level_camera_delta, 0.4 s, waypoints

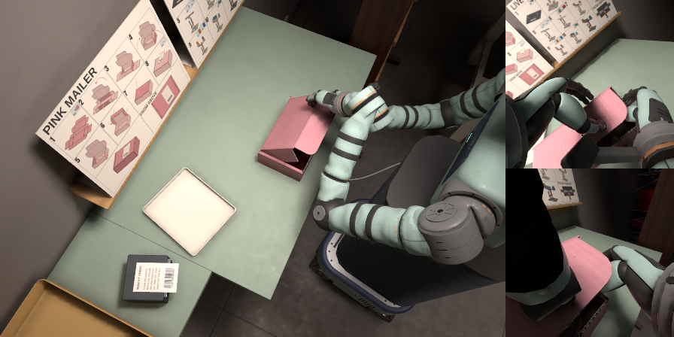R 225 1080 686, -72 70 4, 5 0 100, 9, tips 14 30 103, 18 52 105, 4 51 105. L 215 996 631, 6 98 20, 86 5 -50, 45, tips 12 -11 104, 18 -68 105, 3 -68 105. Base. Camera 1178, 1 92 40, 100 -1 0

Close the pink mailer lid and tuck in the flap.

R534497492500500500517t499490500i500506500m500508500 L500500500500500500501t500500500i500500500m500501500 B500500500
